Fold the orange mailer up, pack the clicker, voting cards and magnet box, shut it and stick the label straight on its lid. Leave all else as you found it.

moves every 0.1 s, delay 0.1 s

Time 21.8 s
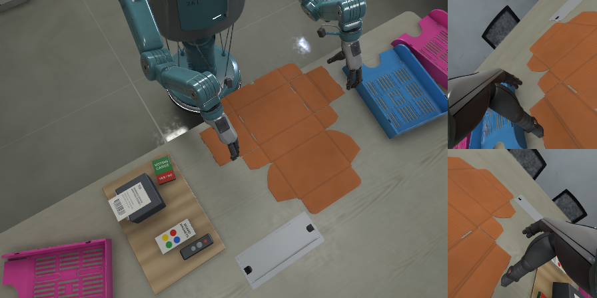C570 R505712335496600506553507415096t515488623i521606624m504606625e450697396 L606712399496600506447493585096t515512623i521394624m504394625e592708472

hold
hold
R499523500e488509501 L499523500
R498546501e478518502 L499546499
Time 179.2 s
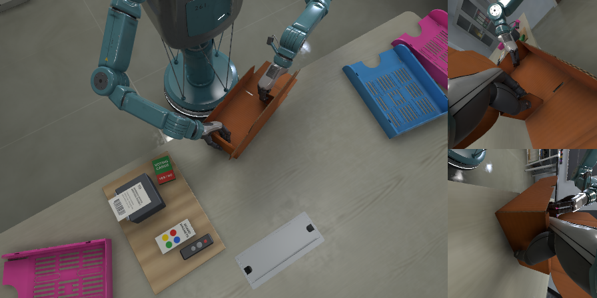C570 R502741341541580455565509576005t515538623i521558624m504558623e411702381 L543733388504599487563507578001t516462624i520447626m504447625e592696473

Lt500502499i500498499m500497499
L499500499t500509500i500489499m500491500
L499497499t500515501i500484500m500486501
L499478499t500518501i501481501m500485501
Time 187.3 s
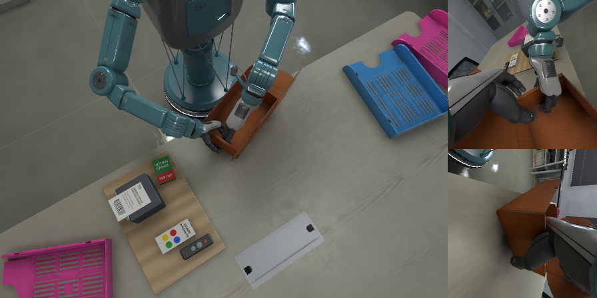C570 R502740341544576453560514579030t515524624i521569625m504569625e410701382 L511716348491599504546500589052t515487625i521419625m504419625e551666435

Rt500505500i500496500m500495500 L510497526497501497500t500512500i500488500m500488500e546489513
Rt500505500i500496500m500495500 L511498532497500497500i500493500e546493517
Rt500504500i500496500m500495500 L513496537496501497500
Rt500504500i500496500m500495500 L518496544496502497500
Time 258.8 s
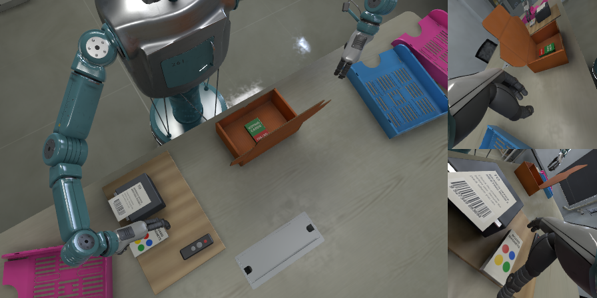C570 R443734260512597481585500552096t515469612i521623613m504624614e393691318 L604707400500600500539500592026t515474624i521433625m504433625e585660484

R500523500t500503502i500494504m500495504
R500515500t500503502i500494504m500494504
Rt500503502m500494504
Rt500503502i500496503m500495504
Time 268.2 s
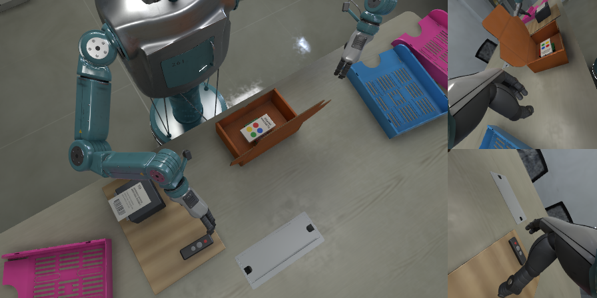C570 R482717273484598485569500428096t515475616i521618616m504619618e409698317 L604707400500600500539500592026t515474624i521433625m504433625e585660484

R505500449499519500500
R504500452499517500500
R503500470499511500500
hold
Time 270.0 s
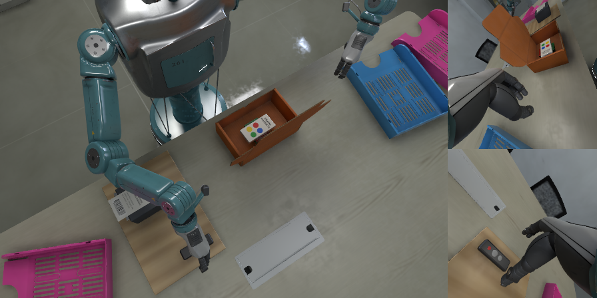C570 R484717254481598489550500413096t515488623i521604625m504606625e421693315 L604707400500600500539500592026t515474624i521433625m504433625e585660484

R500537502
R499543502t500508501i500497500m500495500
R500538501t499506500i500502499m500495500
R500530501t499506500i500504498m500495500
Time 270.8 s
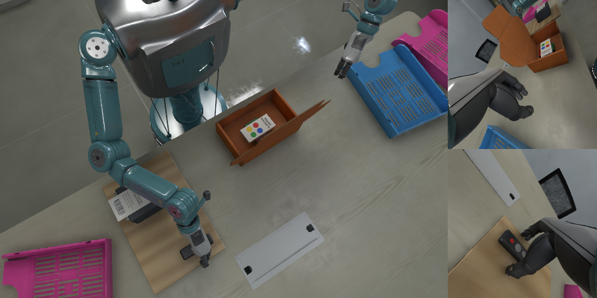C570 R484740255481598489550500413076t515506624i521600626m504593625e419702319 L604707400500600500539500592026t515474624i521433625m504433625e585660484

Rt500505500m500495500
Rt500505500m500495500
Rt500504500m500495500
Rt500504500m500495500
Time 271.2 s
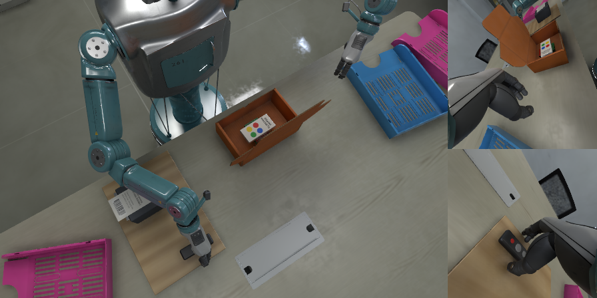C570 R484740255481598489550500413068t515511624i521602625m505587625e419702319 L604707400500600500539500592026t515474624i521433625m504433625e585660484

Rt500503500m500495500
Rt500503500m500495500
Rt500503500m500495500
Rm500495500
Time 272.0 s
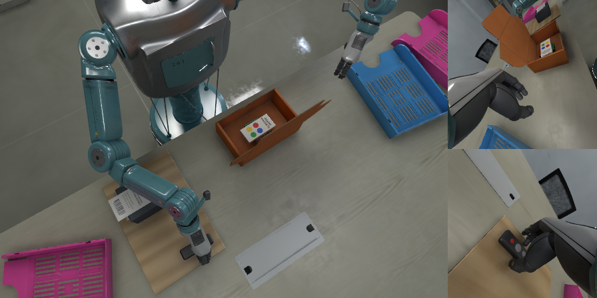C570 R484740255481598489550500413056t515517624i521602625m504575625e419702319 L604707400500600500539500592026t515474624i521433625m504433625e585660484

Rt500502500m500495500
R500499500t500502500m500495500
Rt500502500m500495500
Rt500502500m500495500
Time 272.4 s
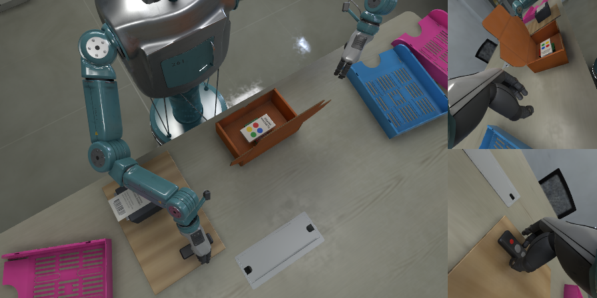C570 R484739255481598489550500413051t515519624i521602625m504569625e419702319 L604707400500600500539500592026t515474624i521433625m504433625e585660484

Rt500502500m500499500
Rt500505499i500497501m500498499
Rt501513497i500492502m500496498
Rt501519496i500488503m500493497
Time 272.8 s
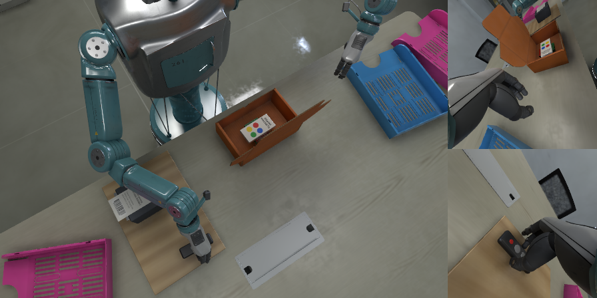C570 R484739255481598489550500413047t516522624i521598626m504568626e419702319 L604707400500600500539500592026t515474624i521433625m504433625e585660484

Rt501516496i500490502m501492497
Rt500514497i500492501m501488496
R500499500t498512497m501486496
hold
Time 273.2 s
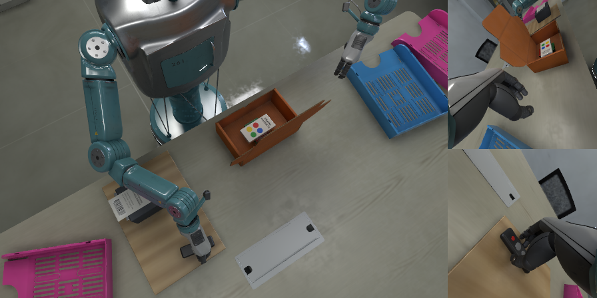C570 R484739255481598489550500413037t517526623i521586628m504570626e419702319 L604707400500600500539500592026t515474624i521433625m504433625e585660484

R500499500t498513497i500499500
hold
hold
Rt497514497i500499500m501485495
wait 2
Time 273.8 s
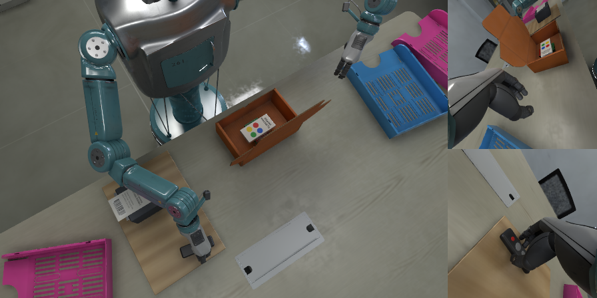C570 R484739255481598489550500413037t517525624i521585628m504570626e419701319 L604707400500600500539500592026t515474624i521433625m504433625e585660484

hold
hold
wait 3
R500484501
R500467501
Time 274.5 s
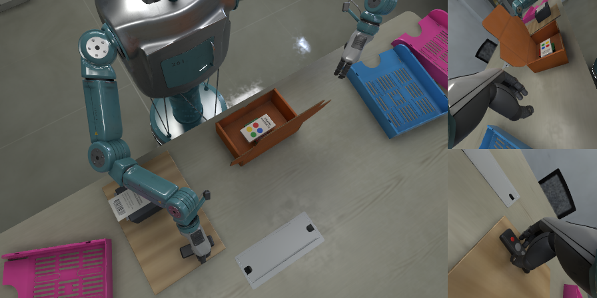C570 R484737255481598489550500413037t517525624i521585628m504570626e419701318 L604707400500600500539500592026t515474624i521433625m504433625e585660484

R500456502
R501455506500499501500
R502466518500493501500t497515496i500499499m501484494
R502479531500487500500
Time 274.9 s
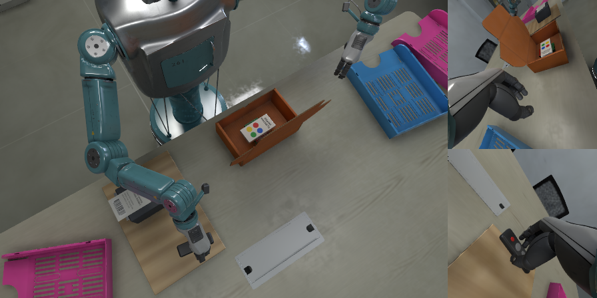C570 R484719259481597488554500416036t517525624i521584628m504570626e418695316 L604707400500600500539500592026t515474624i521433625m504433625e585660484

R502490541500484500500e479504502
R502496546501483500500e478505503
R503500549501482500500
R503500549501481500500
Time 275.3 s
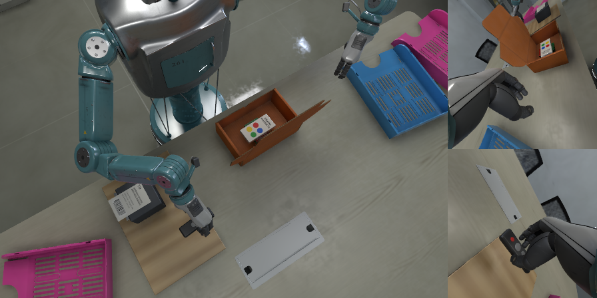C570 R485716277485597483573499432036t516525624i521584628m504570626e409698317 L604707400500600500539500592026t515474624i521433625m504433625e585661484

R503499549501481500500
R503499549501481500500
R503499549501482500500
R504499549501482500500
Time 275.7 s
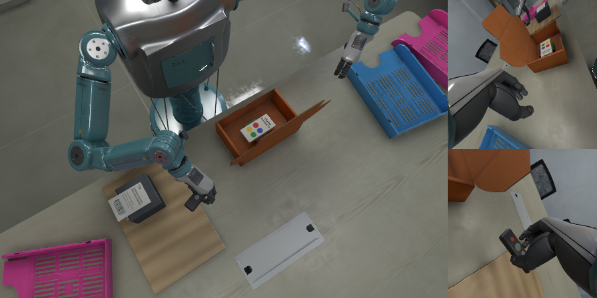C570 R486715298490597479589499454036t516525624i521584628m504570626e404700319 L604707400500600500539500592026t515474624i521433625m504433625e585660484

R507499548501481501500
R510499546500481501500
R515499543500482500500
R519498540501482500500
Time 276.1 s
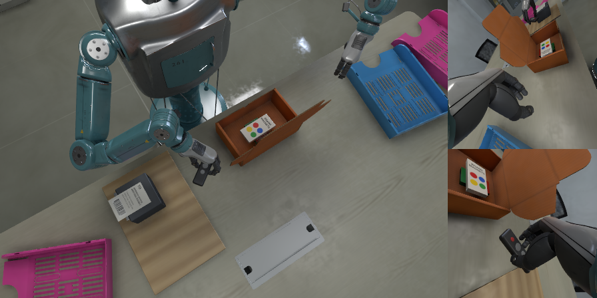C570 R490715318495597477598500480036t516525624i521584628m504570626e407702320 L604707400500600500539500592026t515474624i521433625m504433625e585661484

R524498538501482500500t496514496
R527498536501481500500
R532498534501481500500
R536498531500482499500
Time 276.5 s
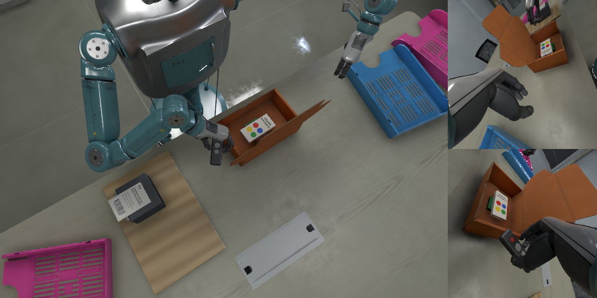C570 R502714334501597477600500508037t515525624i521584628m505570626e420703320 L604707400500600500539500592026t515474624i521433625m504433625e585661484

R538498530500482499500
R539498530500482500500
R539498530500482500500
R539498529501482500500
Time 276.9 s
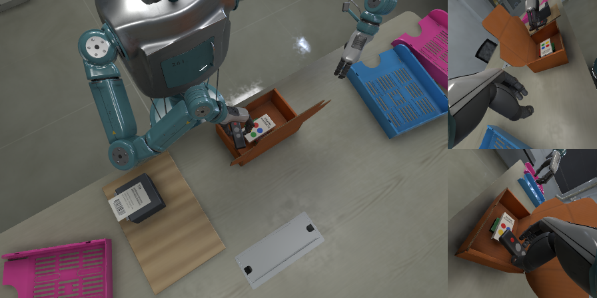C570 R519713347507597478594501535037t515525624i521584628m505570626e437702322 L604707400500600500539500592026t515474624i521433625m504433625e585661484

R539498529501482499500
R537498527500483499500
R523499517500489499500t499515496m500483494
hold
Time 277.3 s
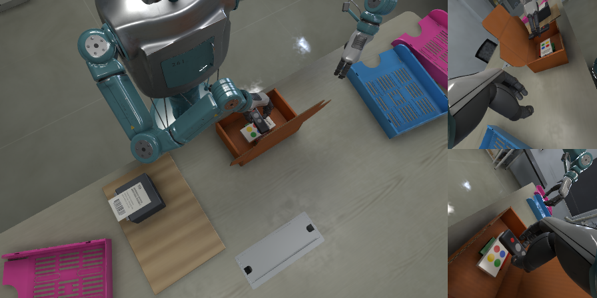C570 R534713358512597481583500555037t515525624i521584627m504570626e451699327 L604707400500600500539500592026t515474624i521433625m504433625e585661484

hold
R499500500
R500503500
R501517498
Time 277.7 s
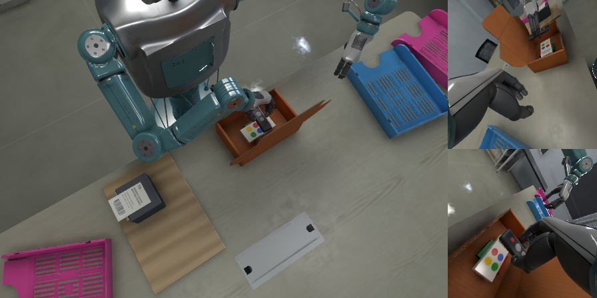C570 R534713358513597481583500555037t515525624i521584627m504569626e451699327 L604707400500600500539500592026t515474624i521433625m504433625e585660484

R502531496
R502536497
R501532499
R500525500
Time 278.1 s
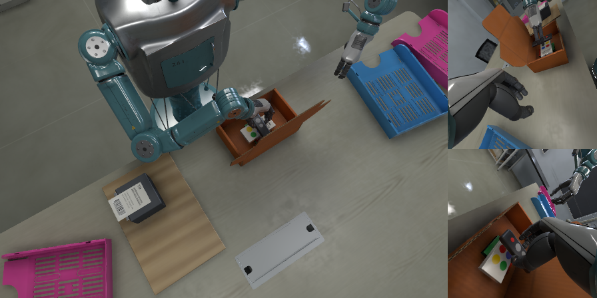C570 R534727357513597482583500555037t515525624i521584627m504569626e447706329 L604707400500600500539500592026t515474624i521433625m504433625e585661484

R499518500
R500510500
hold
hold
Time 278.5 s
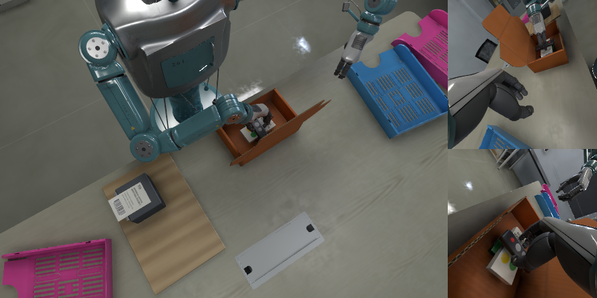C570 R534732357513597481583500555037t515525624i521584627m504569626e445708330 L604707400500600500539500592026t515474624i521433625m504433625e585660484

hold
Rt499508498m501491497 L485492489498500505500t500506501i500494500m500494500
R500499500t500501500m500499500 L471485478496500510500t500512501i500488500m500488500
R500495499t500499500i500501500m500501500 L466482474495499512500t500516500i500484500m500484500
R499487499t500499500i500502501m500502500 L466482474494499512500t500514500i500487500m500487500
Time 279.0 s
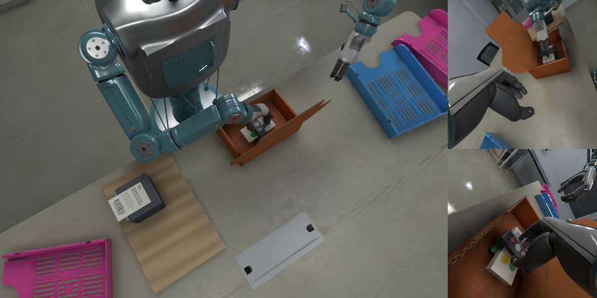C570 R534732357513597481583500555039t515523624i521584627m504570627e446708330 L596703394491599496539507592043t515482625i521424626m504424626e586663482

R498473499t500498500i500503501 L465482475494499512500
R496462497t500498500i500503501m500502500 L465482475495500512500t500504500
R484465489504503499500t500487500i500511498m500511499 L465482474495500512500
R472475480508507498500t500486500i500513497m500515499 L466482474494499512500
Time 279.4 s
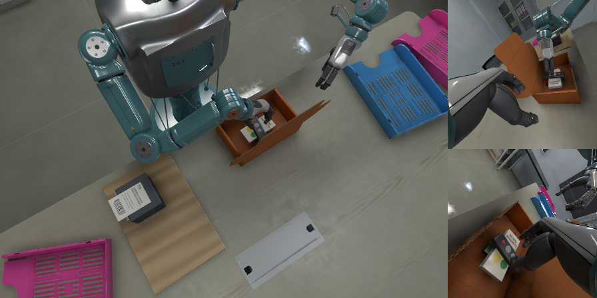C570 R533719356513597482584499555045t515521624i521589628m504573627e446702326 L580695383473596488535521591063t515493625i521414626m504414625e589668476

R462483474510509497500i500511498 L465482474494499512500
R459486472511510497500m500505499 L467484476495500511500
R458488470511510497500t500498500i500501499 L480490485497500507500
R458488470511510497500i500499500
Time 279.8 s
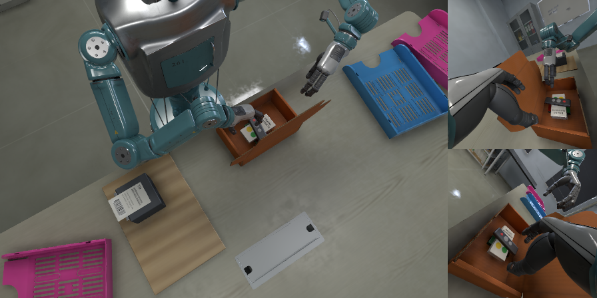C570 R517712345516599495590487542070t515508624i521600626m504586625e426705321 L566687372458589481530533589064t515493625i521414626m504414625e591672470

R458488471511510497500i501502499
R458488471510511497500i501501499
R458488470510511497500i500499498 L500500500
R458487470511510497500i500501498
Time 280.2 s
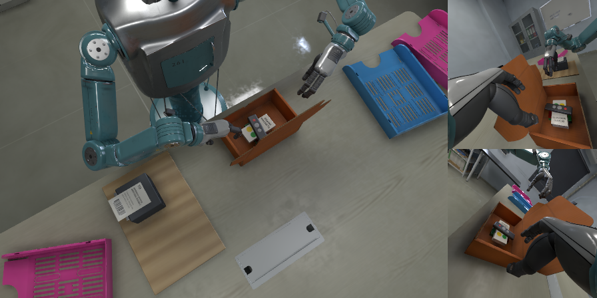C570 R499706332522597507594477524068t515507624i521596627m504586625e404704322 L565687371458588480530534589064t515493625i521414626m504414625e591672470

R457488470511510497500i500497498
R457488471511510497500i500496499
R458488471511510497500i500495500
R458488471511510497500i500496500
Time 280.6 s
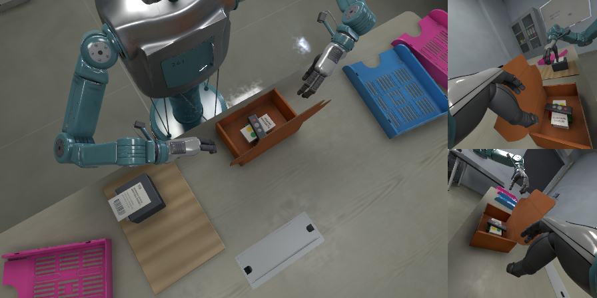C570 R480701320529594520595470505067t515507624i521592625m504586625e384701326 L565687371458588480530534589064t515493625i521414626m504414625e591672470

R458489471511510497500i500496500
R460489473510509497500i500496500
R475493483506506498500
R492498494
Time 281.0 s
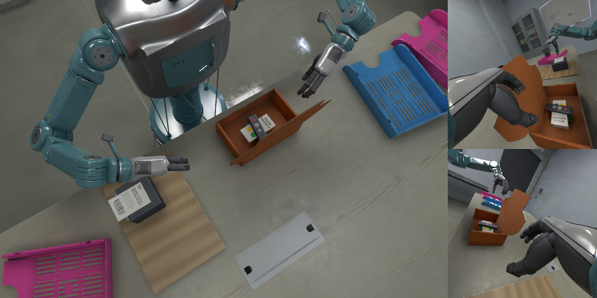C570 R463695308537588529593465487064t515507624i521587625m504586625e373697332 L565687371458588480530534589064t515493625i521414626m504414625e591672470

hold
hold
hold
hold
B497504501
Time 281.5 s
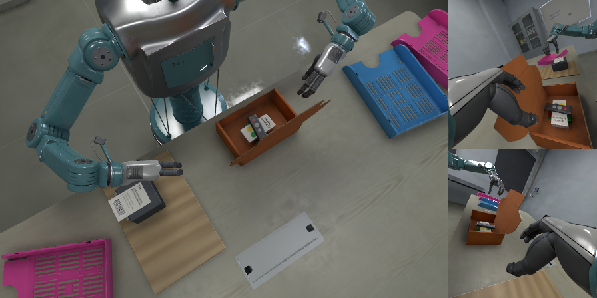C570 R463695308537588529593466486064t515507624i521586625m504586625e373697332 L565687371458588480530534589064t515493625i521414626m504414625e591672470

B491515503
B483528505
B477538507
B475541508
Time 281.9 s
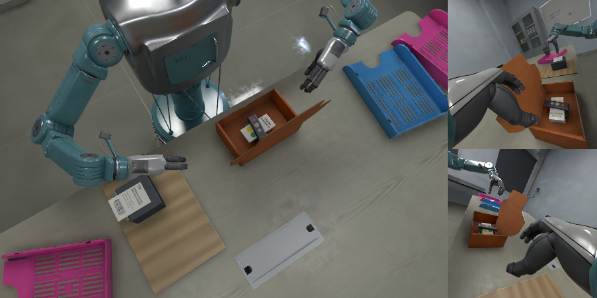C570 R469696317537588530593466488064t515507624i521586625m504586625e380697342 L571687381458589480529534590064t515493625i521414626m504414625e596672483

B478537507
B483528505
B492514503
L499500498500500500500
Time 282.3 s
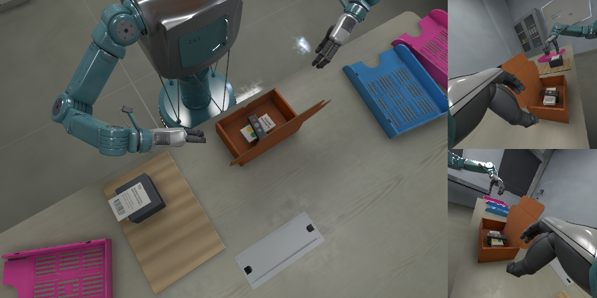C570 R480695333536588530593466489064t515507624i521586625m504586625e389697354 L580687400458588479527534590064t515493625i521414626m504414625e602672499

hold
hold
hold
L500500501
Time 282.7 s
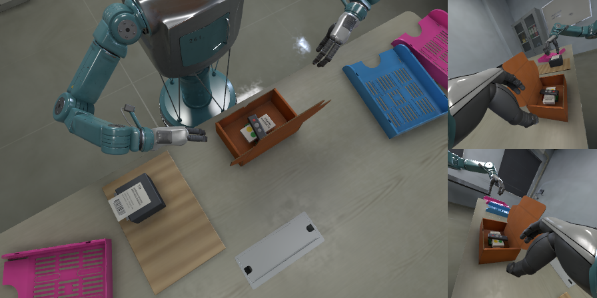C570 R479695332536588530593466489064t515507624i521586625m504586625e388697353 L580687399458588479527534590064t515493625i521414626m504414625e602672498

hold
hold
R507499496497493499500 L501502492498507498500
R515499491494486498500 L502503483496514495500
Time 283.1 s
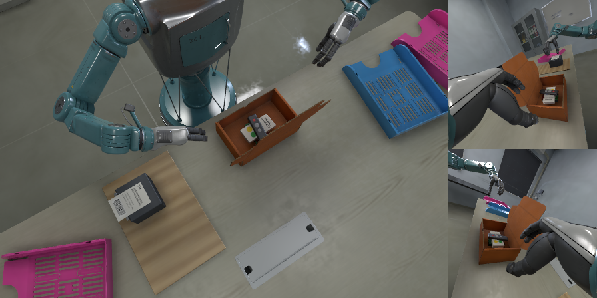C570 R479695332536588530593465491064t515507624i521586625m504586625e390697352 L580687399458589479528534590064t515493625i521414626m504414625e602674496

R519500488492483498500 L504505478495517494500
R517500490492483498500 L503504480495518494500
R517499491492483498500 L502504481495517494500
R517499490492483498500 L502504480495517494500
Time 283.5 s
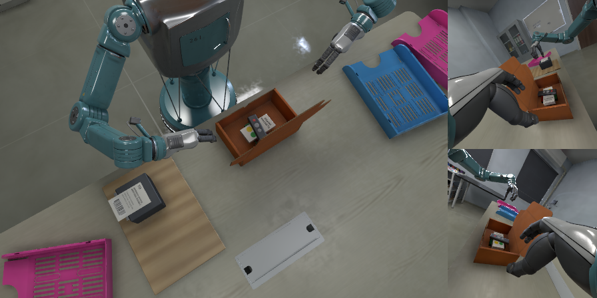C570 R487695328531590529591463518064t515507624i521586625m504586625e406698344 L581689390461591483553537577064t515493625i521414626m504414625e604681478

R517499489493483498500 L503504480495517494500
R517499490493483498500 L502504480495517494500
R517499490492483498500 L502504480495517494500
R517499490492484498500 L503504480495517494500
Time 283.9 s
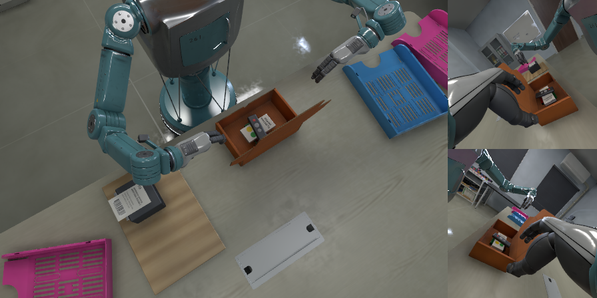C570 R494695324527593527581463545064t515507624i521586625m504586625e421694339 L582691382465593486573537557064t515493625i521414626m504414625e602682460

R517499490492484498500 L503504480495516494500
R517499491492483498500e530479491 L502504480495516493500
R517499490492483498500e528474492 L502504481495517493500
R517499490492484498500e528472494 L502504481496517494500
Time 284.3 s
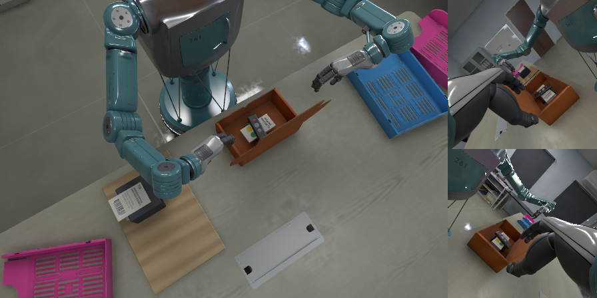C570 R501695319524595522566468568064t515507624i521586625m504586625e435685335 L584692373470594487588533534064t515493625i521414626m504414625e598679444

R517500490492484498500e530471496 L503504480495517494500
R518500491492484498500e534472499 L502504480495516494500
R519500495494487498500 L496504481496513494500
R521502502495491499500 L490505482497509496500
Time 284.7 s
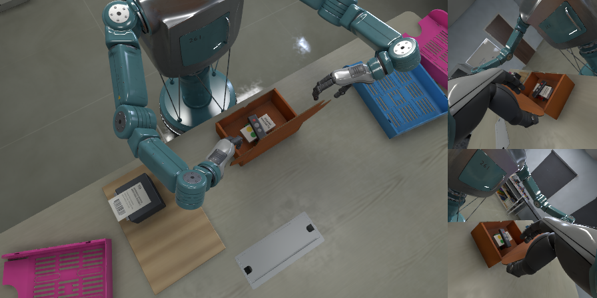C570 R509695315522596517546474585064t515507624i521586625m504586625e449674335 L584694365475596487596527509064t515493625i521414626m504414625e590671429

R523504509497495500500 L483505483498505498500
R523505513499499500500 L479505484500500499500
R514503511502507499500 L484503491501493502500
R504499507505514498500 L492500500501487504500
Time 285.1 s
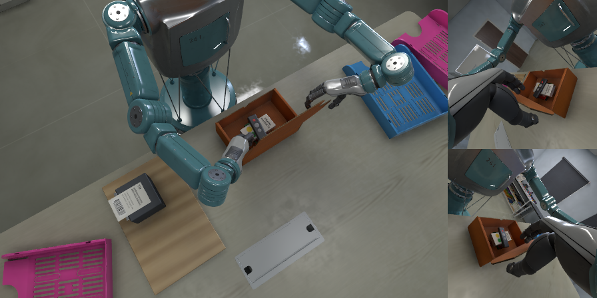C570 R518696319521596516542476588064t515507624i521586625m504586625e454675336 L577696358476596487597524504064t515493625i521414626m504414625e587672425

R498497505506516498500 L497497504500484506500e519518527
R497497505506516498500 L497497504500483506500
R498498505506517499500 L497497504501483506500
R498497505506517499500 L496497504501484506500
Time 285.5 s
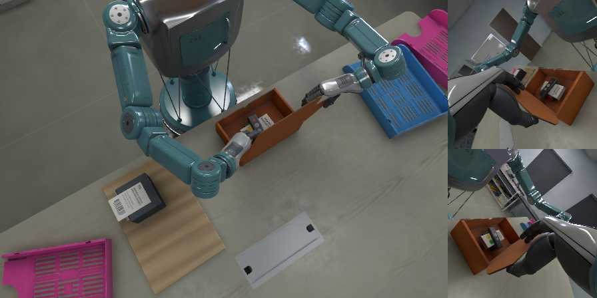C570 R518695321528594518560469573064t515507624i521586625m504586625e443684335 L575695359473595482591531527064t515493625i521414626m504414626e594679436

R498497505505516498500e473514502 L496497504500484506500
R498498506504516497500 L495497504499483505500
R499497507503517497500 L494497504498483504500t501499500
R500498508502517497500 L493498503498483503500
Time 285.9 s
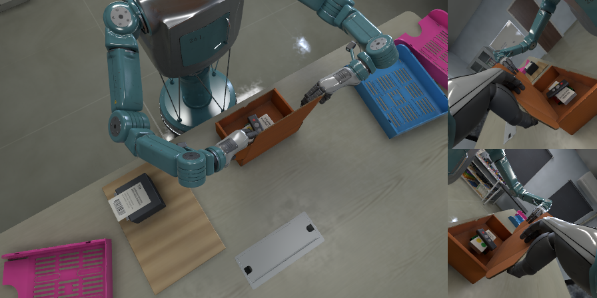C570 R518694324534593516575463554065t513507624i521586625m504586625e432690336 L573694360471592475579538548065t514494624i521414626m505414626e598685447

R501498509501517497500t503501501 L492498503498483502500t503498500
R502498511500517498500 L489498502498483501500
R507499516498515502500t504503500 L482499500501485497500m499499499
R513501521496512507500t503502500i500499500 L476501497505488493500t503496500
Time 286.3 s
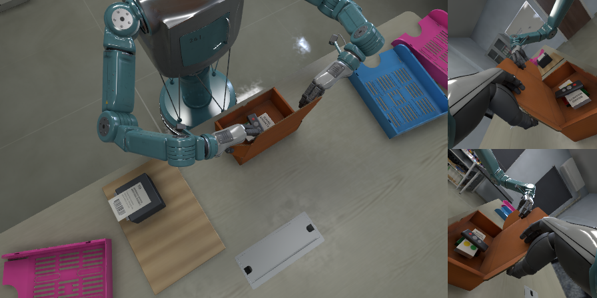C570 R519693328540592507585461534067t514504624i521586625m504586625e423693338 L569693361478592466565540565066t514495624i521414626m505415625e600687456

R518502521494509510500t502507500i500496500m500498500 L473502493507491491500t503495500
R517502518495507510500t501513500i500493500m500496500 L476501492507493492500t503494500m500499500e499485482
R497496507504504509500t501514500i500493500 L495495505510496499500t503494500m500500501
R474489496513502508500t501502500i500504500m500502500 L515489521513497508500t502494501
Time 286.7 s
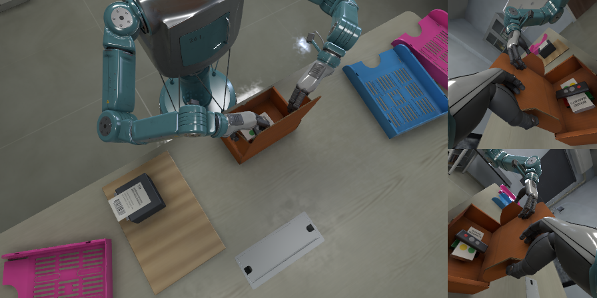C570 R524694335527596497593475525059t515508624i521581625m504583625e428689336 L560694359492596474560525576066t515494624i521414626m504413625e601681451

R463485490517502507500 L524485530514498513500t502495500
R464485488518502507500t500495500 L526486529514499513500t501496500
R474486484518502508500t500496500 L526486517514499513500t500498500
R485486480518501508500t500498500 L525486505514498513500t499502500
